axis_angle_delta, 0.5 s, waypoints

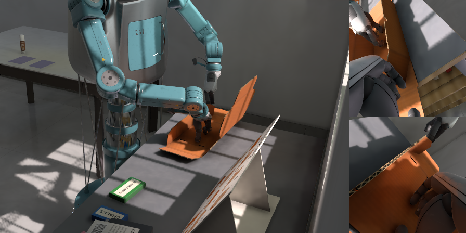R 456 -51 -1, 11 3 -99, -17 99 1, 26, tips 17 19 107, 16 76 107, 6 43 74. L 343 179 35, 3 23 -97, -45 87 19, 26, tips 17 -19 106, 16 -75 107, 7 -44 74. Base. Camera 1202 -1305 763, -52 74 -42, 80 59 5

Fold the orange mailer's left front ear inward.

right position: -0.2 -0.3 -1.4; rotation: -0.99 0.07 -0.07 1.7; gripper: 3.1; thumb: 0.0 0.0 0.0; index: -0.2 1.0 0.6; middle: 0.0 0.0 0.0
left position: 4.1 -5.7 -1.5; rotation: -0.89 -0.44 -0.14 16.1; gripper: 2.6; thumb: 0.0 0.0 0.0; index: 0.0 -0.1 0.1; middle: 0.0 0.0 0.0
base: 0.0 0.0 0.0
